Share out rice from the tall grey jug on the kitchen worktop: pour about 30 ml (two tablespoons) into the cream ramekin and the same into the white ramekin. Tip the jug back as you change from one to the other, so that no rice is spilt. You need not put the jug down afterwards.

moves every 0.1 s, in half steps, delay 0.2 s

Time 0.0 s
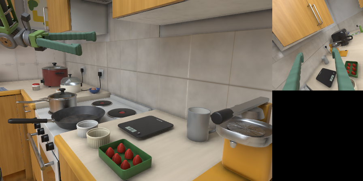C512 R454492433599507489487536408140e390419376

hold
R504502499502500501500
R509504499503500503500
R520510496508502509500
R532514494514504515500
R547518493521504520500
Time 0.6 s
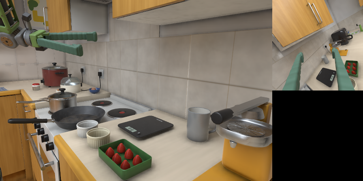C512 R456493433599510488485538409140e391418375

R559524493527506526500
R568526492532508530500
R577528492538510532500
R580528493539510534500
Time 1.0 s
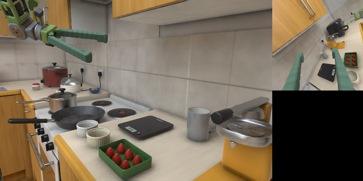C512 R468498431594530487473552419140e400411369

R582528496541510535500
R582526496542512533500
R582526496542512531500
R580528495543510529500
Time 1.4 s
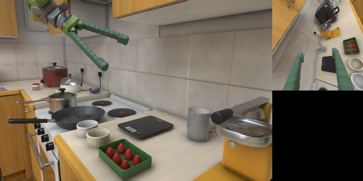C512 R487505430583556492451564441140e413403358

R580528493543510529500
R582532490545512528500
R582536488545514528500
R579542485543514527500
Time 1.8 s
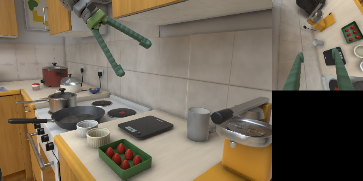C512 R505511429568573506432566468140e423398347

R578546482543514527500
R575552479544516526500
R572558476543518523500
R568564474543520523500
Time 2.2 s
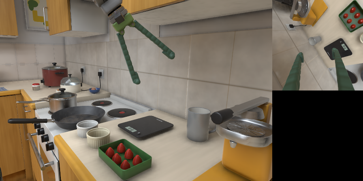C512 R522521425554580525417556498140e434397341

R564568473543522523500
R562570472542524520500
R560572472540528520500
R560572474538530517500
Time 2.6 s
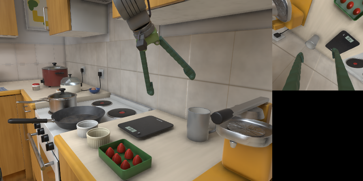C512 R537536420546578542411537528140e449402339

R561572476537530515500
R554568483532530513500
R545564492526528511500
R534554501521524507500
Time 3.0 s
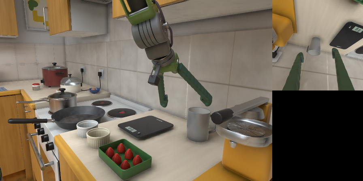C512 R551553415548570553419511558140e466413341

R526544505515520505500
R516532508511514504500
R510522508508508503500
R505512504504504501500
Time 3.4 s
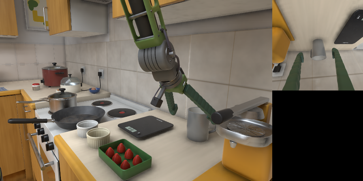C512 R556561416551567554427501568140e474422346

hold
R499500502
hold
R500500500500500500482
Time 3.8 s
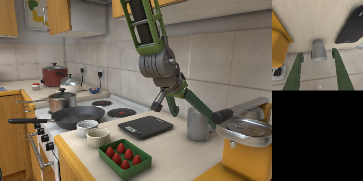C512 R556563416552566554428500569140e475423346

R503504503500504500500
R506508508500508500500
R510520520500512500500
R517534531500520500500
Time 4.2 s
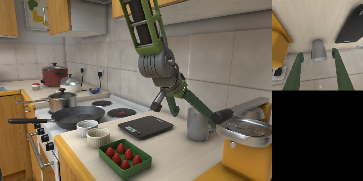C512 R557564417553566553430500571140e475424348

R524542536499522497500
R528546537498518499500
R531542532500512500500
R531538525
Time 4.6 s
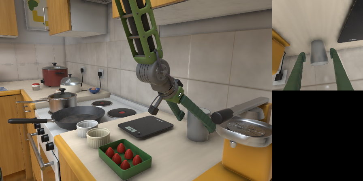C512 R562572425560567544441500580122e476433358

R527532520501502498500
R522524516
R515516511
R511510506
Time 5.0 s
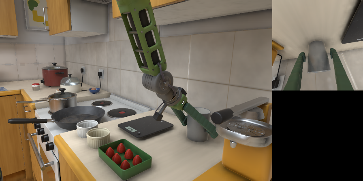C512 R568579429561566543443500582122e479442362

R506506502
R502502501
hold
R500500500500500500460
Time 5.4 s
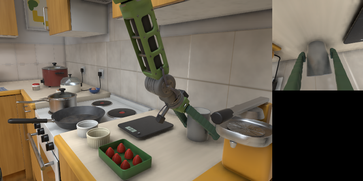C512 R570581430561566543443500582122e480444363

R500500500500500500460
R500500500500500500460
R500500500500500500460
R500500500500500500460
R500500500500500500460
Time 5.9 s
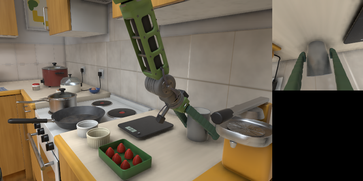C512 R570581430561566543443500582106e480444363

R498500499500500500460
R500500500500500500490
R500500500500500500490
R500500500500500500490
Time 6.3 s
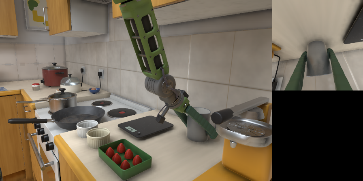C512 R570581430562566543443500582096e480444363

hold
R498496499
R496490499
R494478498
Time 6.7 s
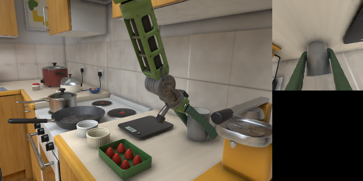C512 R569581430561566543443500582096e480443363

R494468498
R494466498
R493466496
R495474496
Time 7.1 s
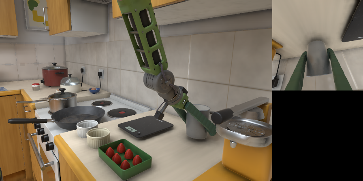C512 R568576430562566543443500582096e478439361

R496484499
R498494499
hold
hold
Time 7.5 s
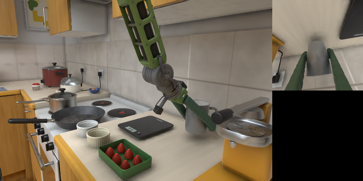C512 R567572429562566543443500582096e477436360

R492492497
R485486495
R472474488500498500500
R458466481499496502500
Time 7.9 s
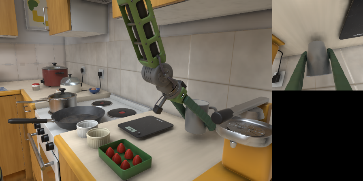C512 R566571429562566543443500582096e476435360

R441454476497496501500
R427450471497496503500
R417454465494494506500
R410464461489492509500
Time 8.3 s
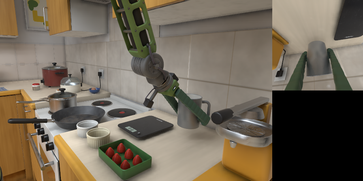C512 R554562424560567544440500580096e468423355

R406476460483490511500
R401484462482488515500
R396492471485486518500
R394498481487484521500
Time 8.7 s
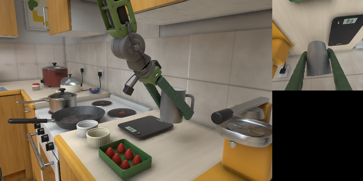C512 R533556415552575541435503576096e456410348

R393502480484484522500
R398504476482484521500
R422502476484488516500
R448502480488492511500
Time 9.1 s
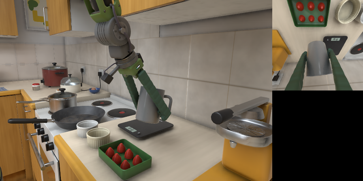C512 R511556410536586537426501567096e447403343

R456504485489494509500
R457504483489494507500
R456502481487494506500
R445502469481496506500
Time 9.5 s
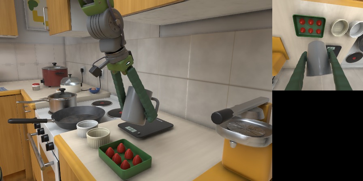C512 R501557406528591531423502563096e443401341

R435502455473496506500
R431502447469498504500
R429504448470500502500
R421508458469504504500
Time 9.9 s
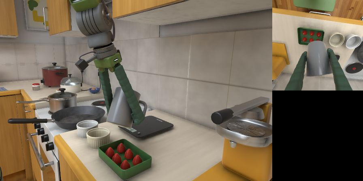C512 R487558397524596515421511560096e436398341

R407512470471508511500
R400516485473514516500
R403522494475520517500
R413522500477522518500
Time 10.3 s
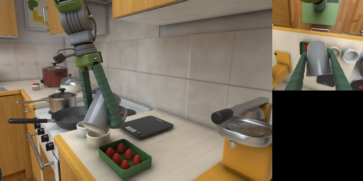C512 R469560390519598493424520562096e430399347

R423522503476522519500
R434520501476520521500
R447518501475518523500
R460514501476516526500
